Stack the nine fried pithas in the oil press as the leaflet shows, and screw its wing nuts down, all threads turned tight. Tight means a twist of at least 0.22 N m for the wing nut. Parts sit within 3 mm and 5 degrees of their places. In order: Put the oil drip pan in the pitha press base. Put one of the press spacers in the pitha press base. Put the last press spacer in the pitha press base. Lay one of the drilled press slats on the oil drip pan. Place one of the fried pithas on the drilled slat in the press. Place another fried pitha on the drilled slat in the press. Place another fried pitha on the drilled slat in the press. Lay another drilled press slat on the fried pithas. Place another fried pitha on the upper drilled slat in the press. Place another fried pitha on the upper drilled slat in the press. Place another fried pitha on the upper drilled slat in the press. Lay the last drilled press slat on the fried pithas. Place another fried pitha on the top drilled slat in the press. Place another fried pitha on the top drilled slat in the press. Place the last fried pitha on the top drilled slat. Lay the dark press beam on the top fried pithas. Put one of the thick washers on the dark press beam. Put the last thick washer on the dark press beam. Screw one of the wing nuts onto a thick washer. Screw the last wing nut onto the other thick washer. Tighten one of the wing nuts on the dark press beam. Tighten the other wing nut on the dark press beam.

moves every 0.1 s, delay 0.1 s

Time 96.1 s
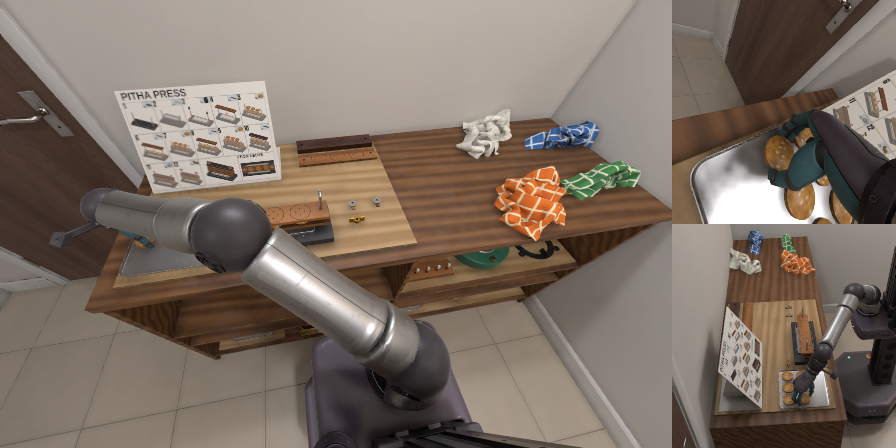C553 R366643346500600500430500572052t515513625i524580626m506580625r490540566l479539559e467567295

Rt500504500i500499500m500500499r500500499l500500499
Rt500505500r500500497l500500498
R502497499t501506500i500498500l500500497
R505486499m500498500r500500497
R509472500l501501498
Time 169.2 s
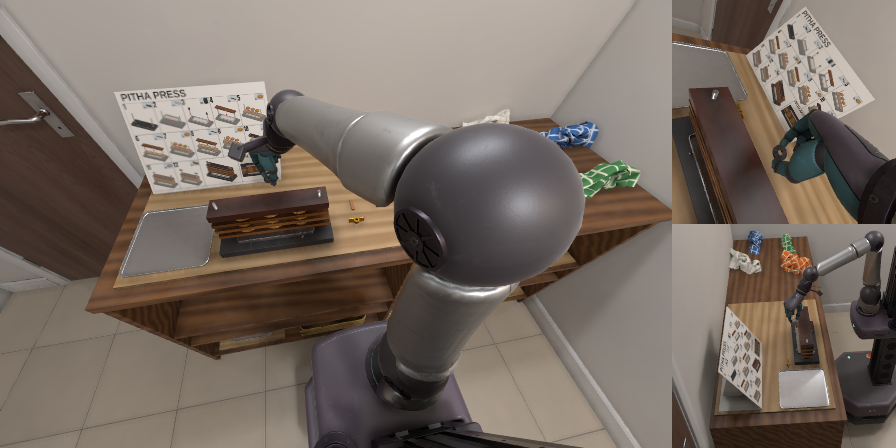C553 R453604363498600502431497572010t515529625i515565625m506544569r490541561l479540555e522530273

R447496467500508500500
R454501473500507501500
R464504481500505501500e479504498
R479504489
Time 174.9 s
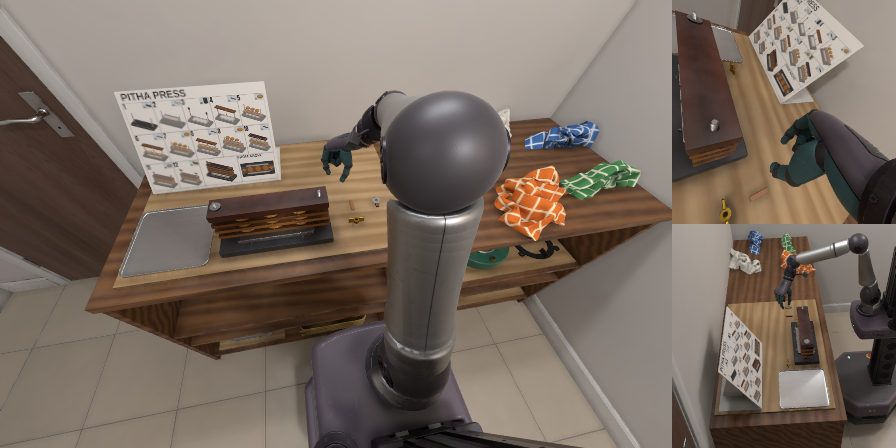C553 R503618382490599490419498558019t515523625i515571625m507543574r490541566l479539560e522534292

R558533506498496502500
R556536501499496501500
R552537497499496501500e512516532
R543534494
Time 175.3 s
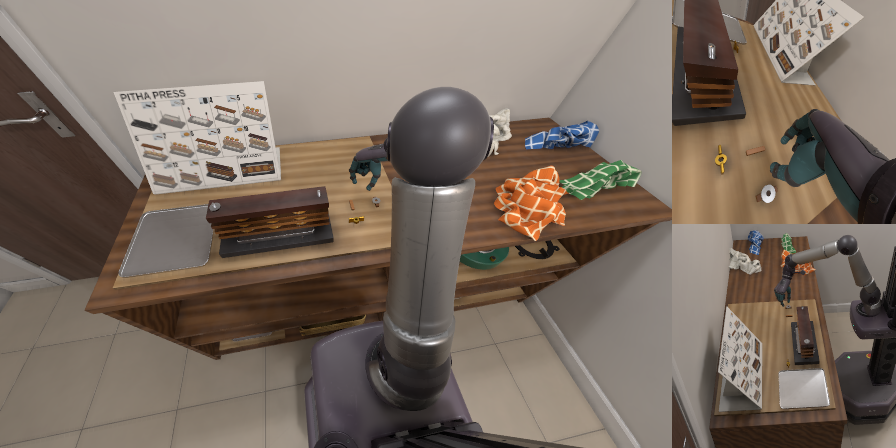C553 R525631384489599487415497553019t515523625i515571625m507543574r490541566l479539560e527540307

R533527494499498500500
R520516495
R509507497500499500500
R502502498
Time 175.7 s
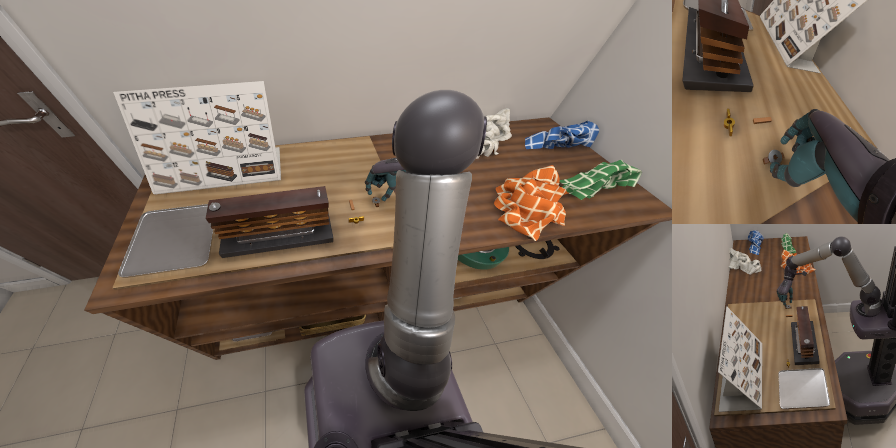C553 R533639382489598486414497552019t515523625i515571625m507543574r490541566l479539560e530543312

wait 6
R500499499
hold
hold
R500507499
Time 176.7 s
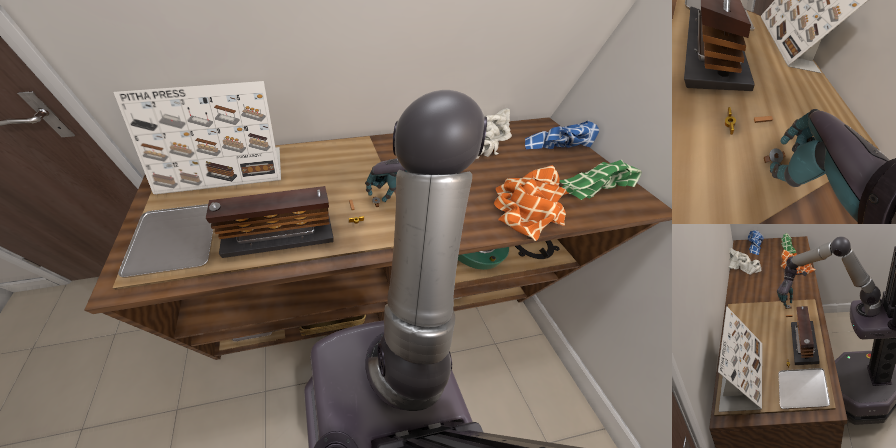C553 R533639382489598486414497551019t515523625i515571625m507543574r490541566l479539560e530543312

R500513500
R500514500
R500509499
R500504499
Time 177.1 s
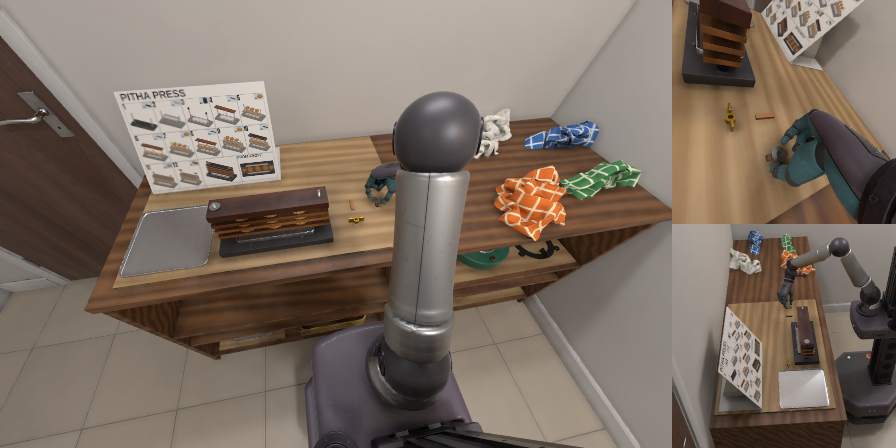C553 R533642382489598486414497551019t515523625i515571625m507543574r490541566l479539560e530544313

Rt500507499i500495500
R501501499i500490500
Rt500506500i500496500
Rt500501500i499500500
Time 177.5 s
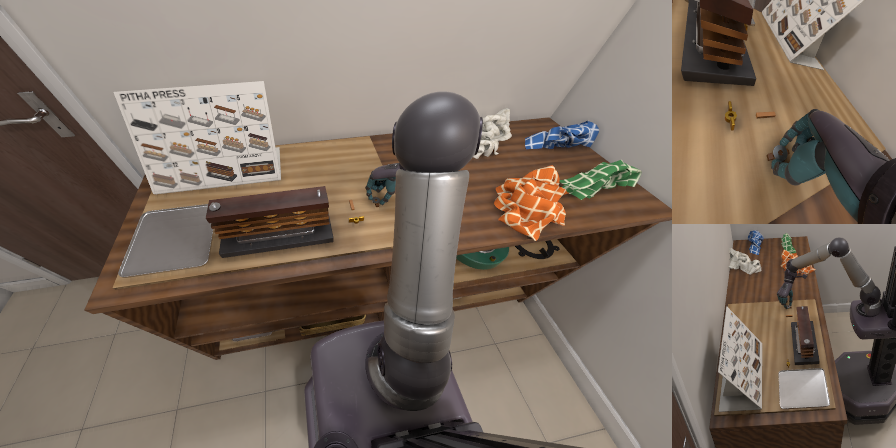C553 R533643382489598486414497551012t515528624i515565626m507543574r490541566l479539560e530544314

R500500499t500503499i500497499m500500499r500500499l500500499
Ri501495499m500500497r500500497l500500498
Rt500503499i501494499l501500497
Rt500504499m500500497r500500497
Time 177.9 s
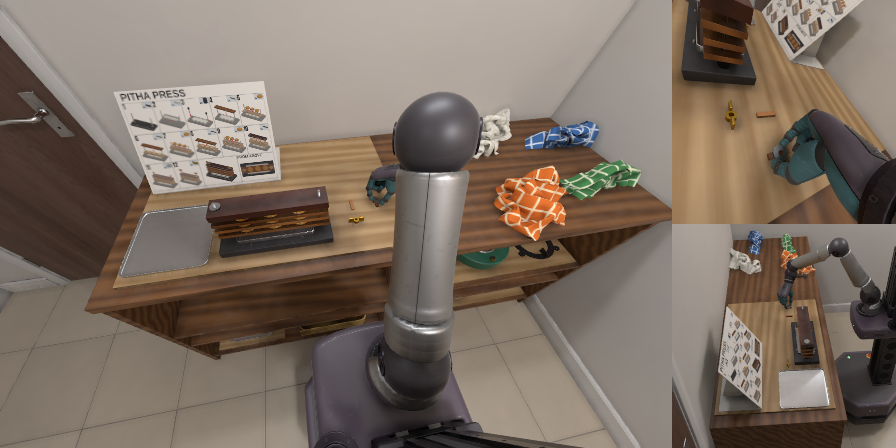C553 R533643382489598486414497551011t515528624i515565625m507543572r490541564l478539558e530544314

R500498499i500496499m500500497r500500497l500501498
R497489498i500497499
R493477496r500501499
R484466491500501500500
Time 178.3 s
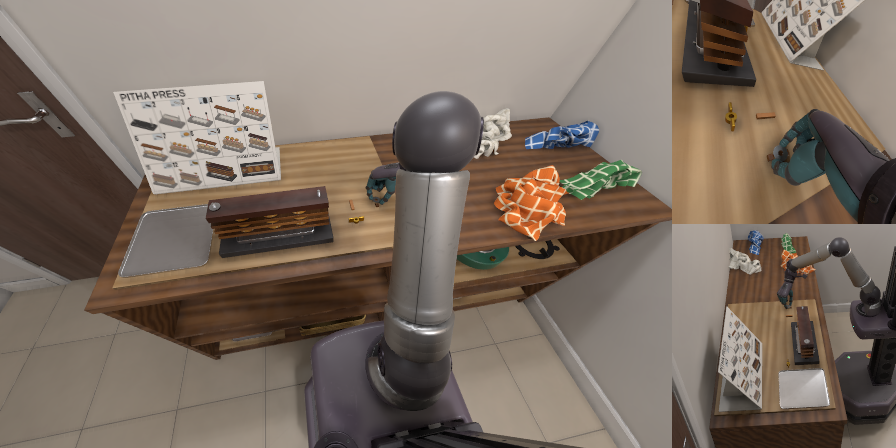C553 R532642382489598486414497551011t515528624i515565625m507544569r490541561l478540556e530544313

R475460486500502500500
R467457482500502500500
R463456480500503500500
R461457479
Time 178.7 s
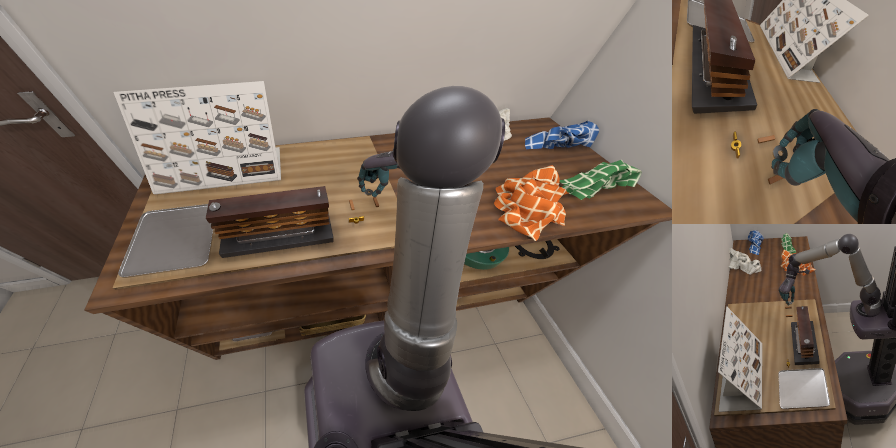C553 R524628377489598487415497553011t515528624i515565625m507543569r490541561l478540556e528538303

R460458478500503500500
R459459478500503500500
R458460477500503501500
R458463477500503501500
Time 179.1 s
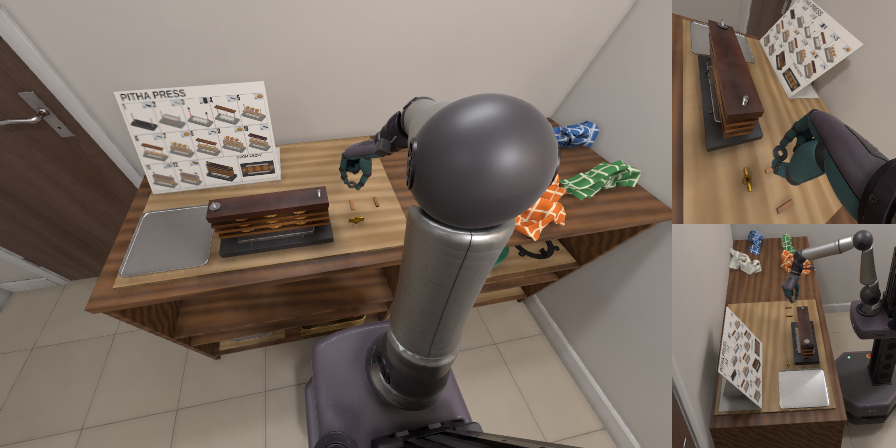C553 R508612369488598487417497556011t515528624i515565625m507543569r490541561l478540556e527531282

R459467478500503501500
R465478481500504500500
R472489485
R484497490500502500500
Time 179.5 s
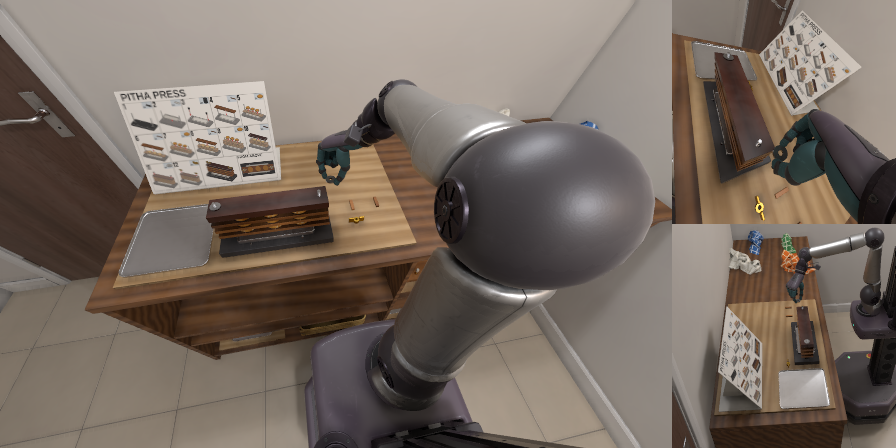C553 R496604364488598488420497559011t515528624i515565625m507543569r490541561l478540556e529529273

R493500495
hold
hold
hold
hold
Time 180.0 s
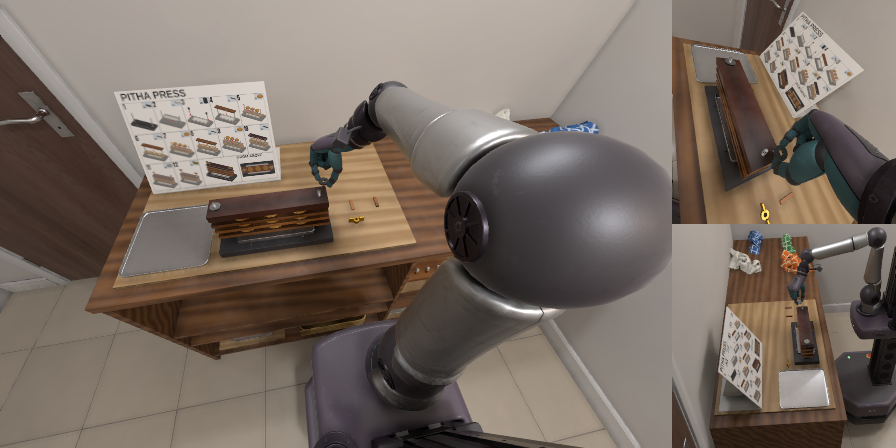C553 R493604362487598488420497560011t515528624i515565625m507543569r490541561l478540556e530529270

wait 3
R497501494
R494503489
R492505487
R493505489
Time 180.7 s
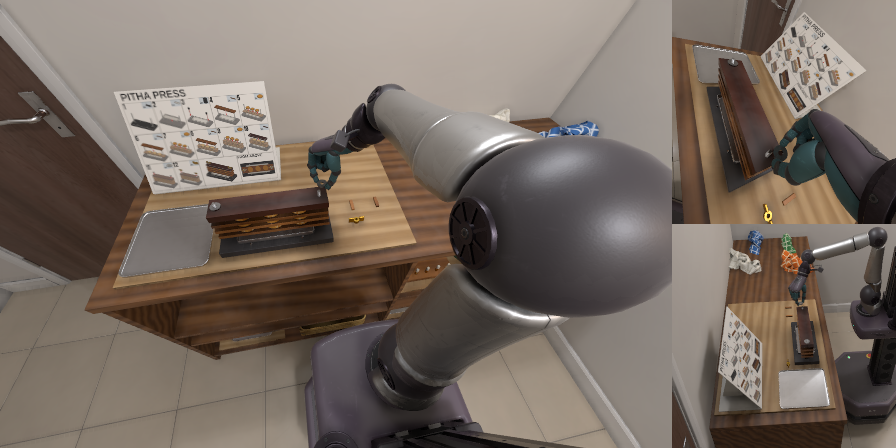C553 R491605360487598488420497560011t515528624i515565625m507543569r490541561l478540556e531529268

R495505493
R497504496
R500504498
R501505499
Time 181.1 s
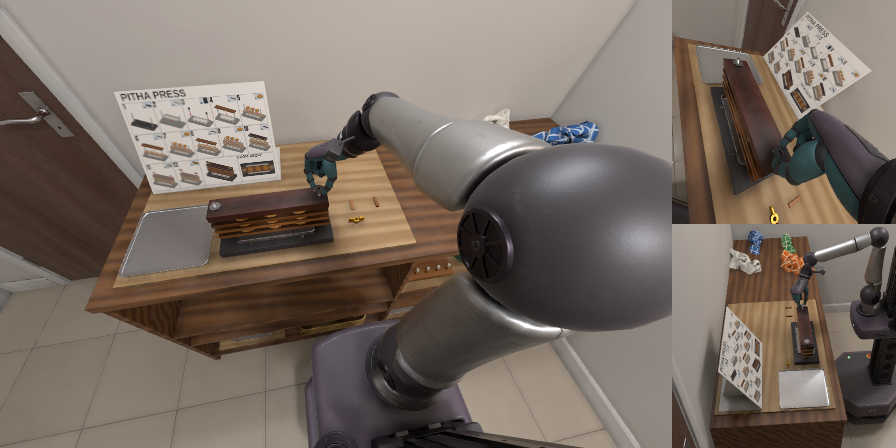C553 R490606358487598488420497560011t515528624i515565625m507543569r490541561l478540556e531529267

R501505500
R501506500
R501505500t499504499i501496499r499500499l501500499
R501505499
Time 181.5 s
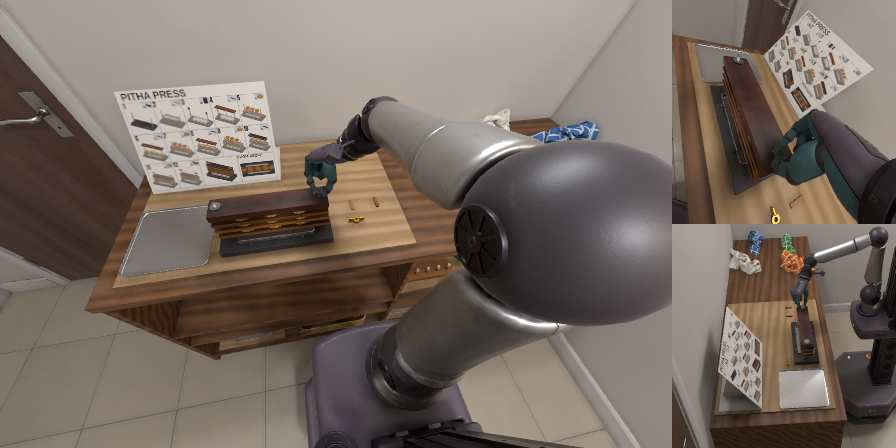C553 R490608358487598488420497560011t515528624i515565625m507543569r490541561l478540556e531529268

hold
R501502499t500503500i500497500
Rt500501500i500499500
Rt500499500i500501500
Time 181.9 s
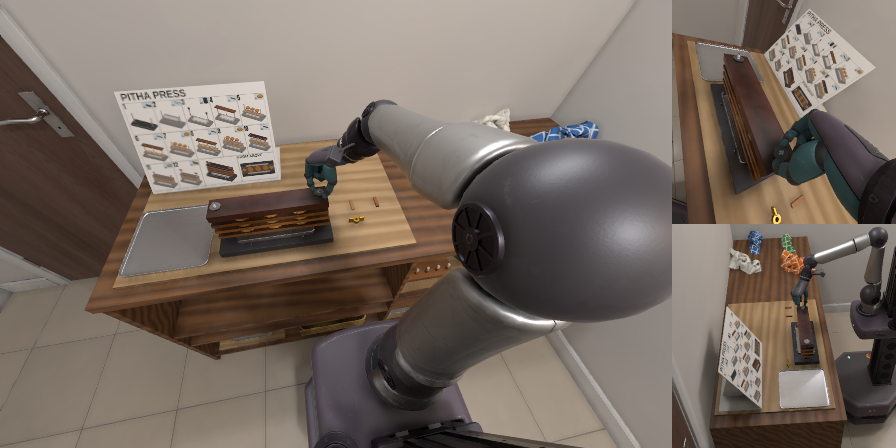C553 R490610358487598488420497560011t514528624i515565626m507543569r490541560l479540555e531529269

Rt500497500i500503500
Rt500496500i500504500
hold
hold
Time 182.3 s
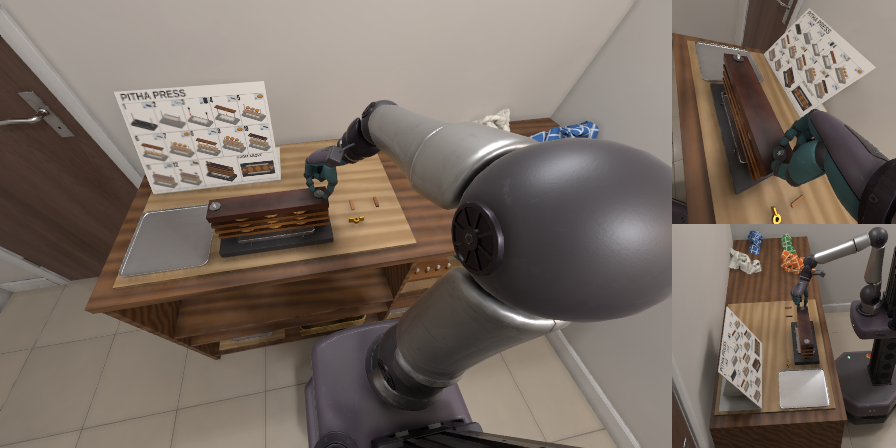C553 R490610358487598488420497560016t514525624i515569626m507543569r490541560l479540555e531529269

hold
Rt501499500
hold
Rt501499500
Rt500499500
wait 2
R502487503500502499500
R501477508501504498500i500499500m499500506r500499506l500499505
R495474517502511494500t500504500i500495499m499500504r500499504l500499504
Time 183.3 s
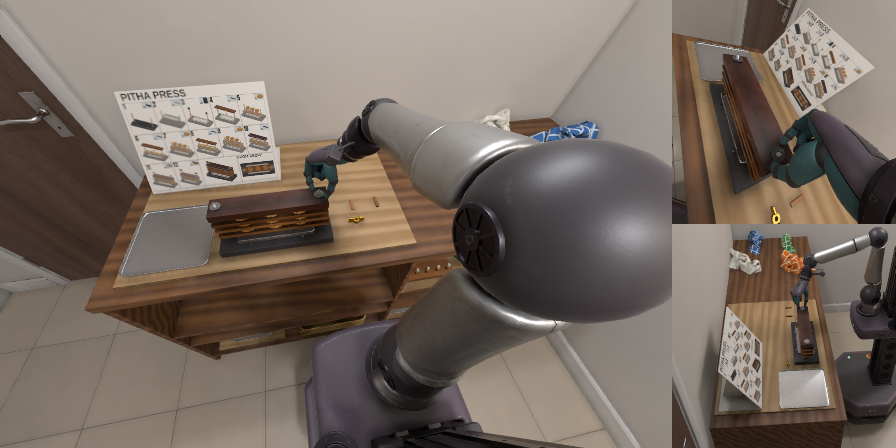C553 R490608358488598488421498561018t515523624i515570626m507543569r490541561l479540555e531529268

R485481524502518491500m500500501r500500501l500500501
R473493527503523488500t500501500i500498500m500500501r500500501l500500501
R464503525504525488500t500502500i500497500m500501500r501500500l501500500
R456513521504525488500t500499500i500502500m500500502r500500502l500500501
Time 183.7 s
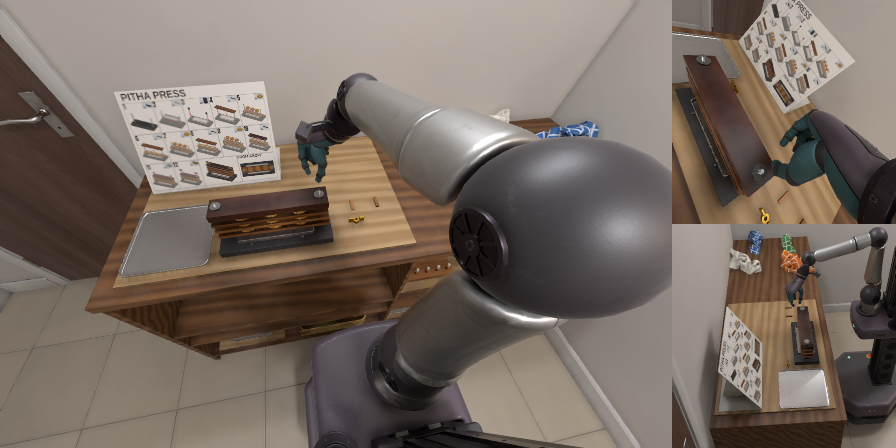C553 R485603367497600491435504576013t515526624i515566625m506543572r490540564l478539558e530529269

R451519517505525488500l500500501e469504522
R446524513504525488500
R444527511505526487500
R443529508505526488500
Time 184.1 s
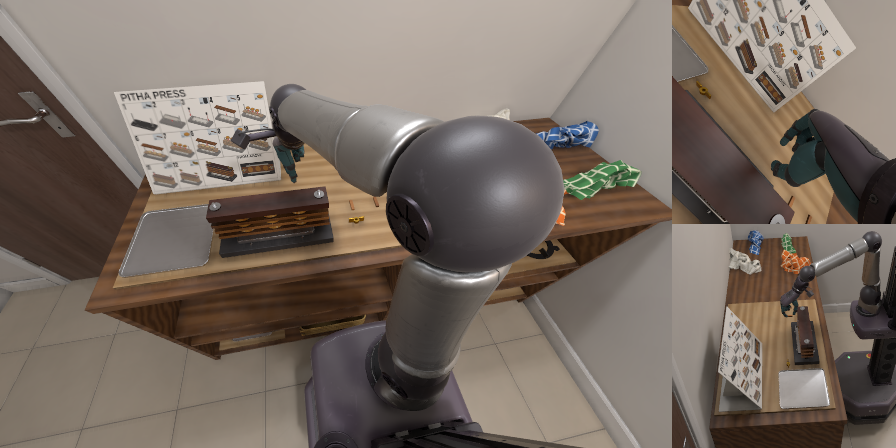C553 R468609373510599494461509592015t515526624i516567625m506543574r490540566l478539559e521531276

R443531506505525488500
R443532503504524488500
R443532501504523488500
R444532498503523489500
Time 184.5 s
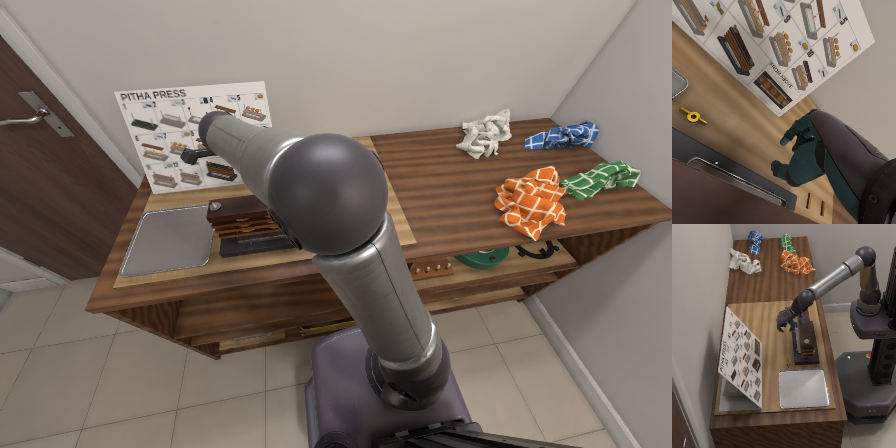C553 R449620375523597494491508599015t515526624i516568625m506543574r490540566l478539559e499538284

R444532495503522490500
R445530492503521490500
R447528488503520490500
R455523486503516492500
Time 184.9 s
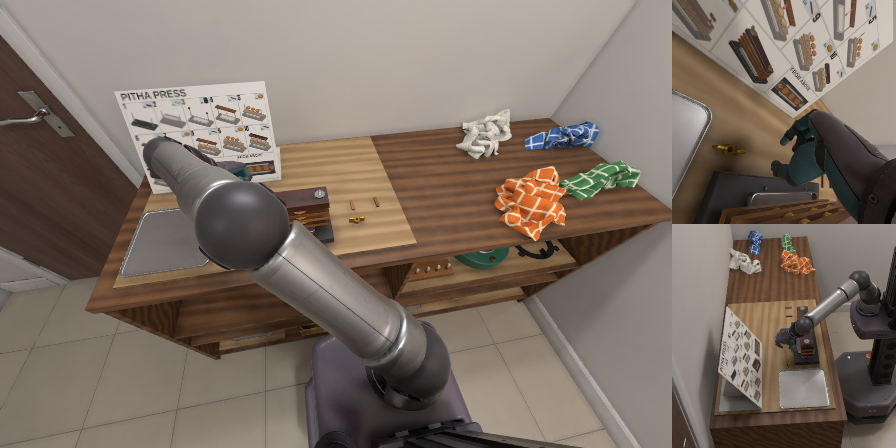C553 R430631374533594490518504598015t515526624i516568625m506543574r490540566l478539559e475556290

R466517486502513494500
R481509490
R492503495
R499500498500501500500
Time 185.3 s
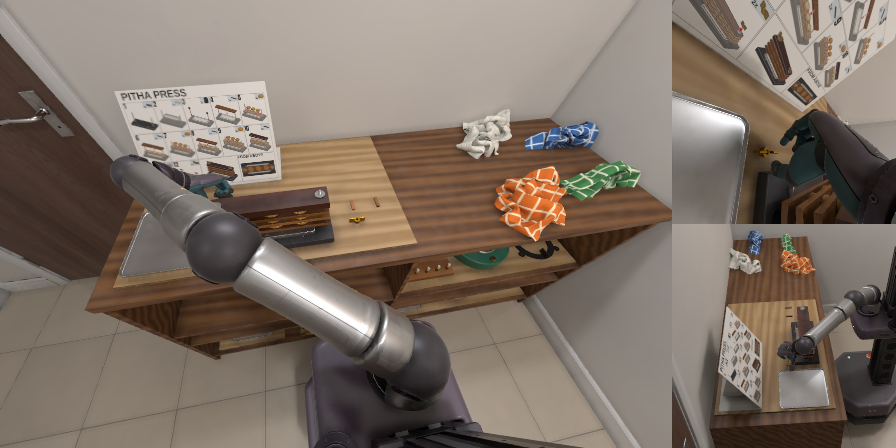C553 R418637370538591487532500595015t515526624i516568625m506543574r490540566l478539559e462575294

hold
hold
R501505500
R501512500
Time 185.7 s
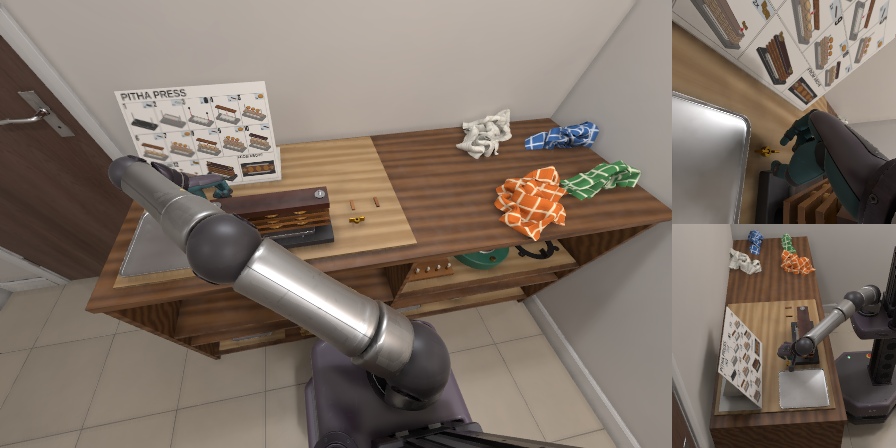C553 R418637370538591487533500595015t515526624i516568625m506543574r490540566l478539559e461576295

R501517500
R500516499
R500511499
R501507499
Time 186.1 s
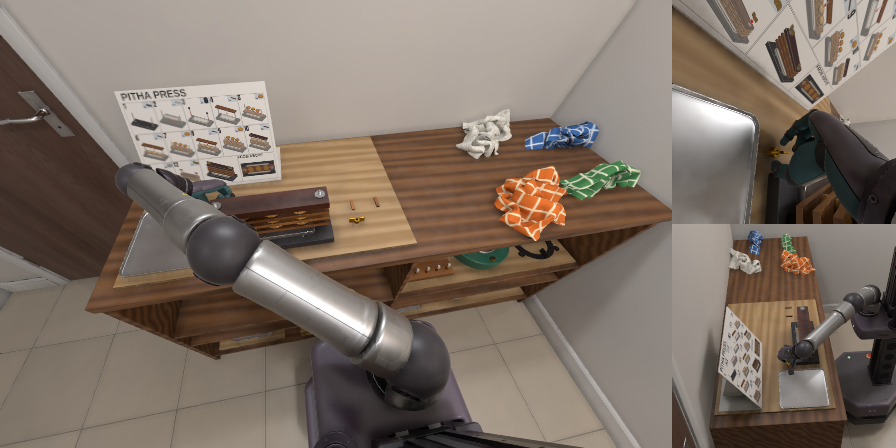C553 R418642370538591487533500595015t515526624i516568625m506543574r490540566l478539559e461577295

hold
Rt500504500i500497500
R501500499
R501500499t500504500i500497500
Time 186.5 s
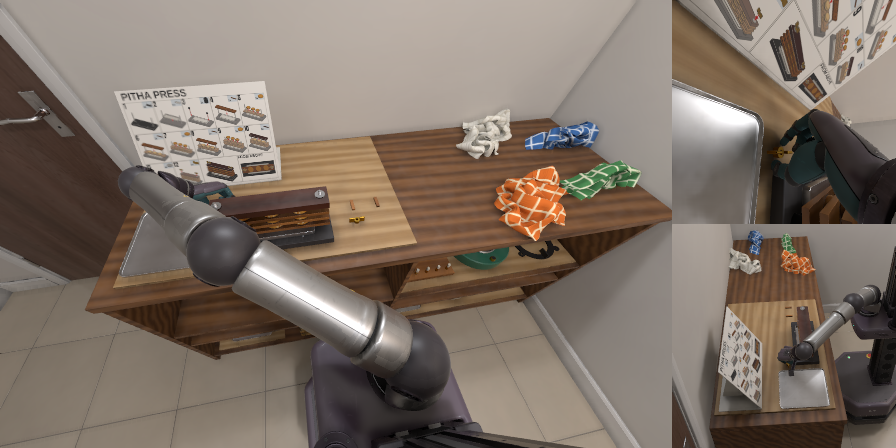C553 R418644370538591487532500595012t515527624i516566625m506543574r490540566l478539559e460578295

Rt500503500i500497500
Rt500503500i500497500
Rt500503500i500497500
Rt500503500i500496500
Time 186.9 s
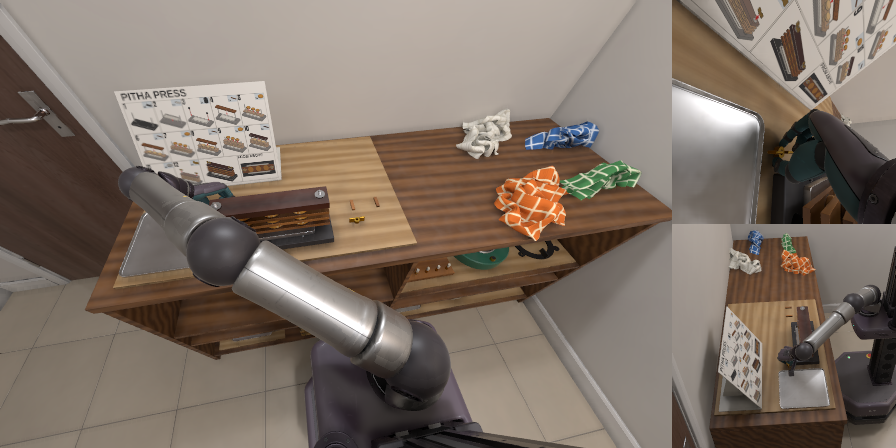C553 R418644370538591487532500595007t515531624i516563625m506543574r490540566l478539559e460578295

Rt500503500i500496500
Rt499500500i500499500
Rt500503499i500497499m500500498r500500499l501500499
Rm500500497r500500497l501500497
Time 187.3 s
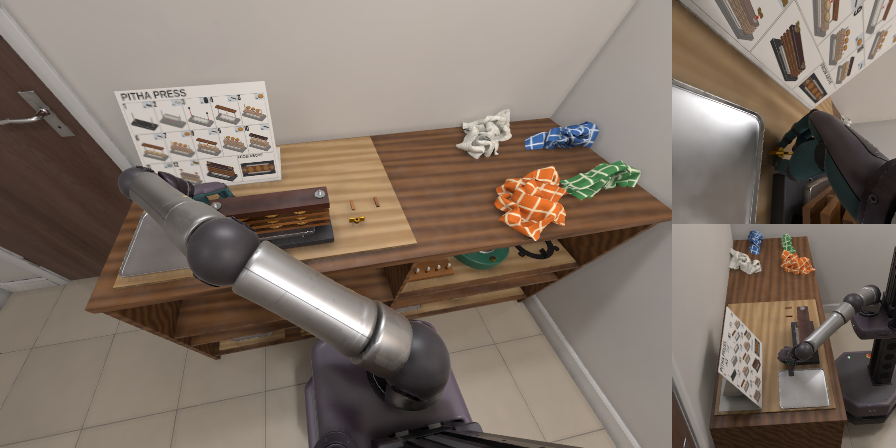C553 R418644370538591487532500595005t515532624i516562626m506543574r490540566l478539559e460578295

Rt501505499i501495499m500500497
Rm500500497r500500497
Rr500501498l500501498
Rt500505499i500496499m500500498r500501498
hold
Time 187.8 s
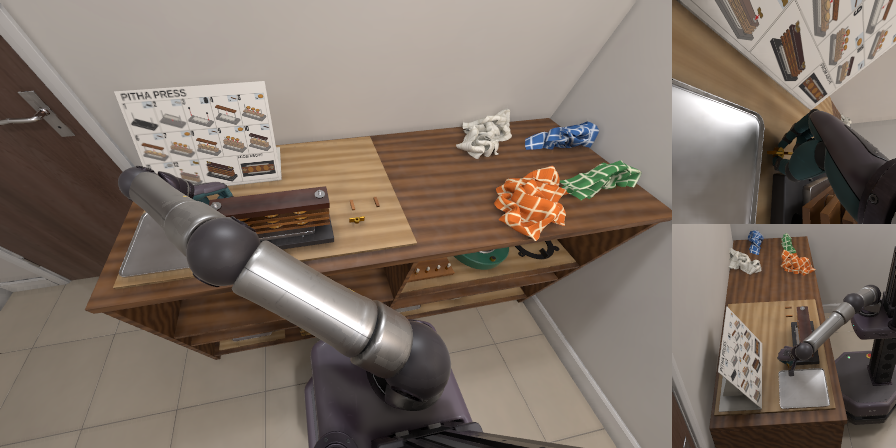C553 R418644370538591487532500595004t515533624i516561626m506543570r490540562l479540556e460578295

R501497500
R501486499
R502472499
R503455497
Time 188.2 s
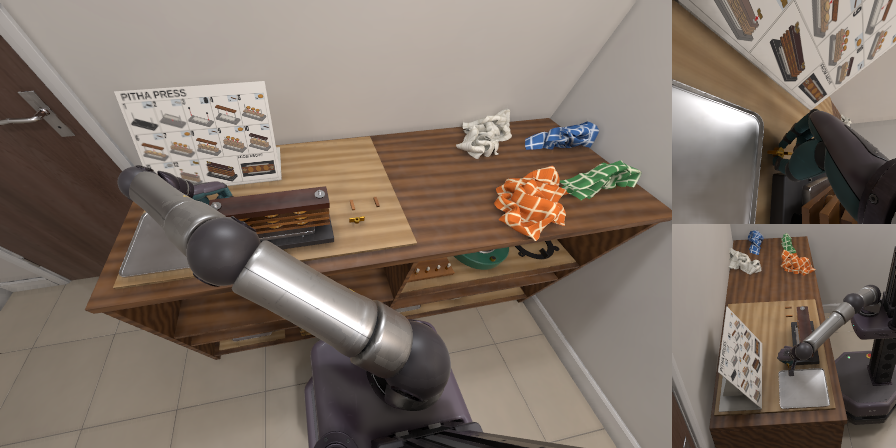C553 R418643370538591487532500595004t515533624i515561626m506543569r490541561l478540555e460578295

R504443496
R506436492500499500500
R509435487
R514438479
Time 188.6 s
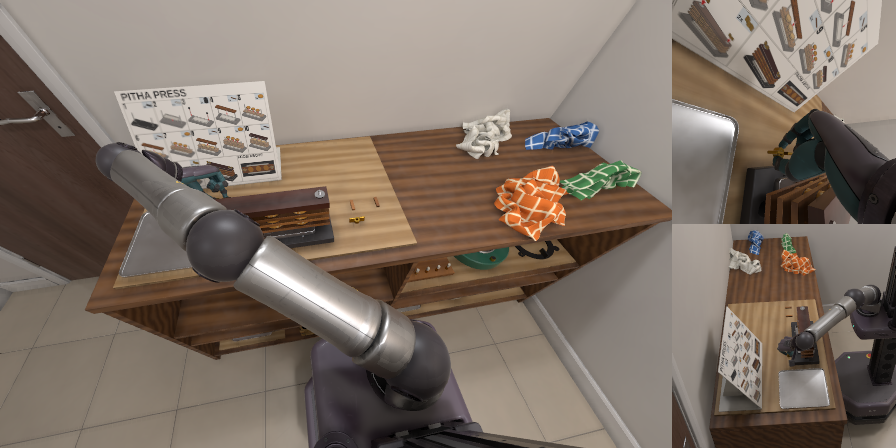C553 R419623368538591487532500595004t515533624i515561626m506543569r490541561l478540555e465570293

R519443472500498500500
R525454463
R529467457500497500500
R528483458
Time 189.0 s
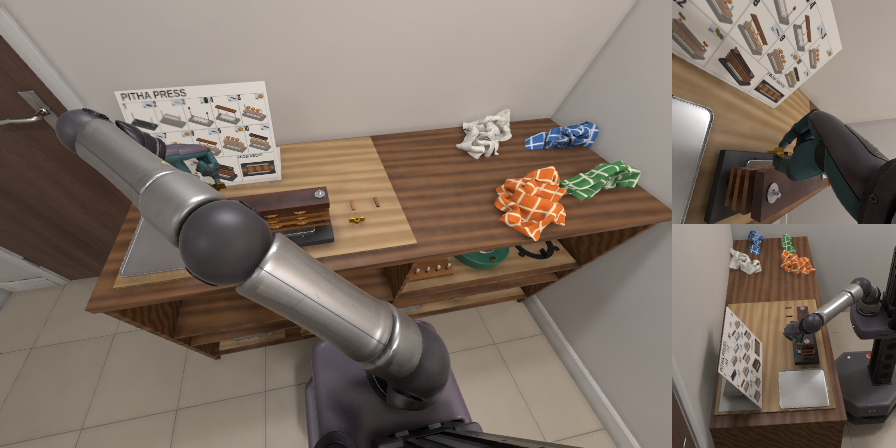C553 R424606360538592488530500595004t515533624i515561626m506543569r490541561l478540555e470559286

R524494465500498500500
R515500478
hold
hold
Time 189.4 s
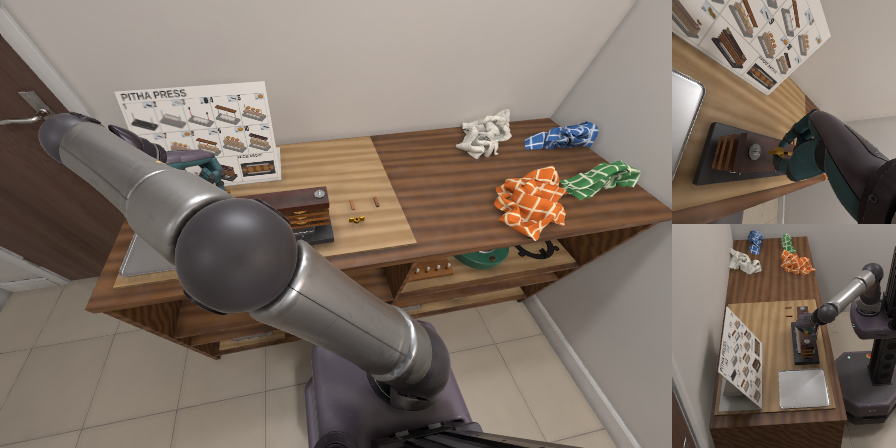C553 R432602348538592489528500596004t515533624i515561626m506543569r490541561l478540555e480548276

hold
hold
R494500499500498500500
R487502500500497499500
R484505500500497499500
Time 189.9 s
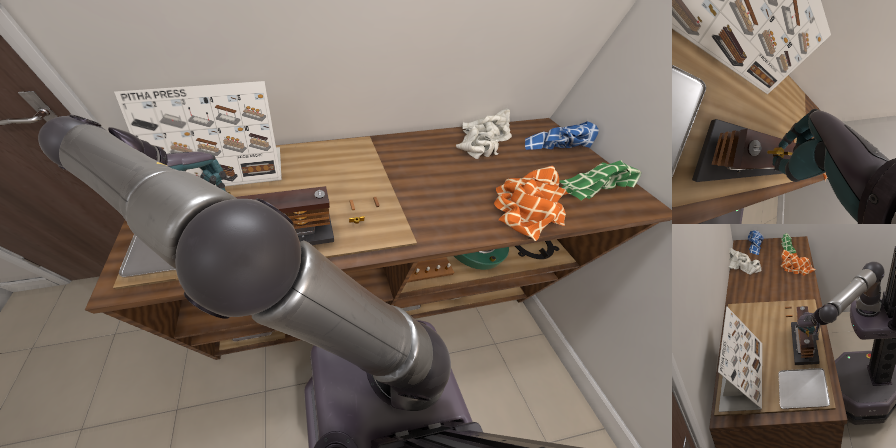C553 R431603348539592489527500596004t515533624i515561626m506543569r490541561l478540555e479548275

R486506500500498499500
R492505500500498500500
R497505499
R500505499
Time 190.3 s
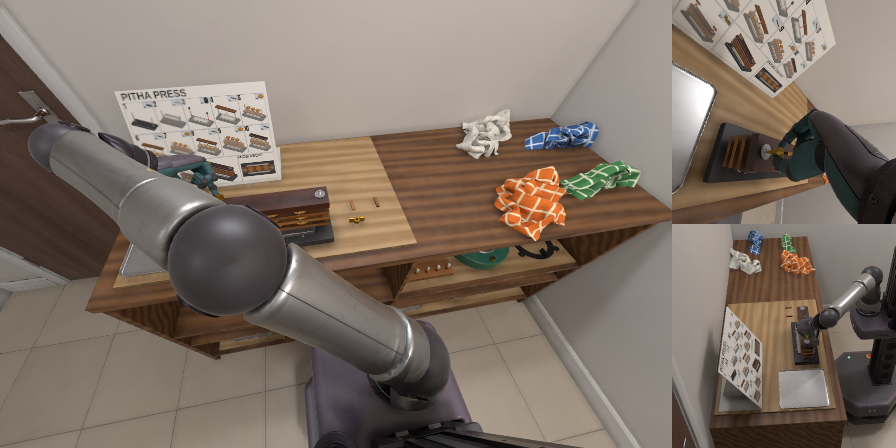C553 R427604348540591490524500597004t515533624i515561626m506543569r490541561l478540555e476551276

R501506499
hold
hold
hold
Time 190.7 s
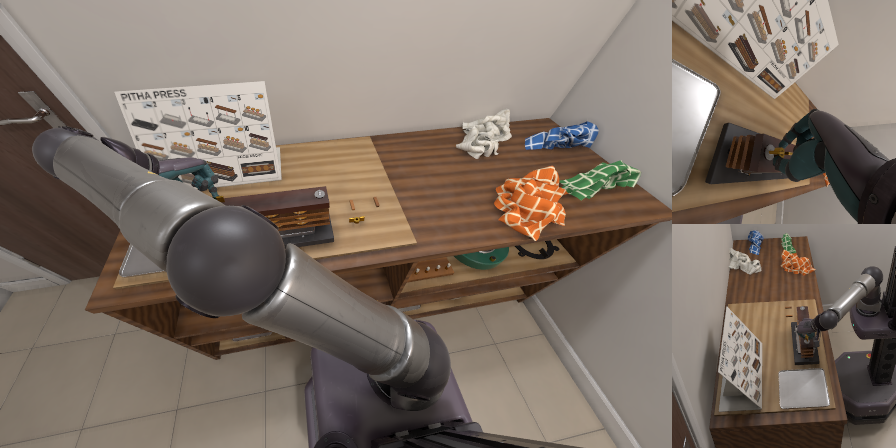C553 R427606348540591491524500597004t514533624i515561626m506543569r490541561l478540555e476551276

R505489499500500501500
R510480498501500501500
R517482497502500501500
R519494496
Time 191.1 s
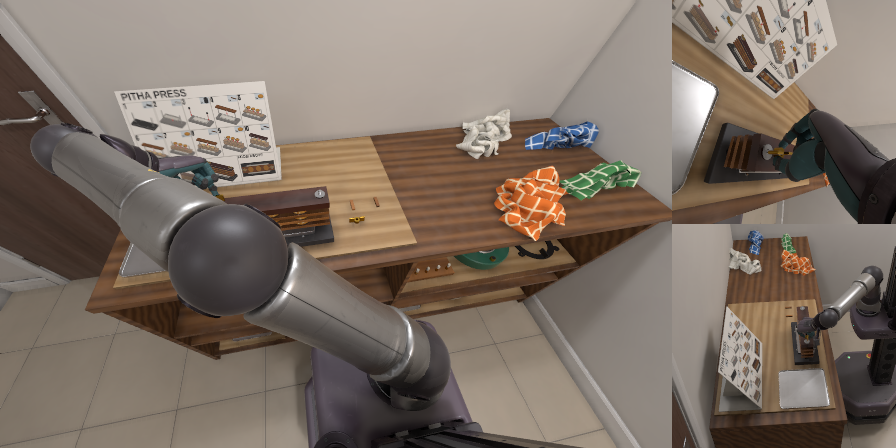C553 R428604348539591491524500597004t515533624i515561626m506543569r490541561l478540555e478550276

R515501497
R508502498501500500500
hold
hold
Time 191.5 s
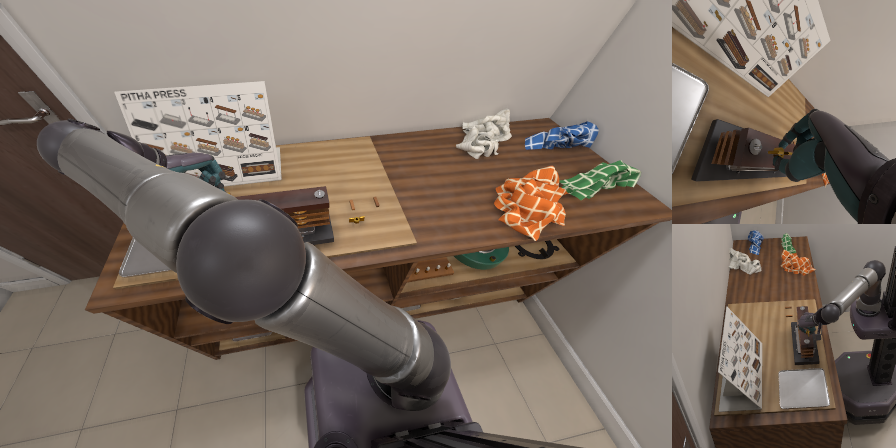C553 R432602347539592492524498597004t515533624i515561626m506543569r490541561l478540555e482546274

hold
R494501501497502500500
R487503502494503500500
R484505503492504500500
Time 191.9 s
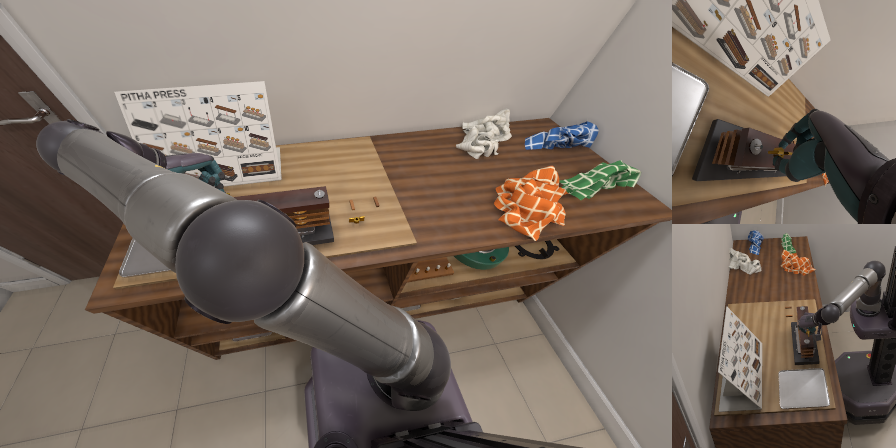C553 R431603347539592491525499597004t515533624i515561626m506543569r490541561l478540555e481547274

R486506503493503500500
R492505502495502500500
R497505500
R500505499
